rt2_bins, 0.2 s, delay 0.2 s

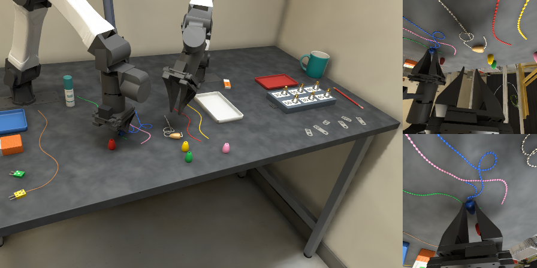R 323 -68 20, 0 1 -100, 74 68 0, 19. L 364 72 82, 40 -52 -76, 79 61 0, 23. Camera 1101 -306 582, -69 44 -57, 46 88 12

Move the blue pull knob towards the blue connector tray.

0 126 124 140 128 128 169 194 128 128 128 128 128 128 177
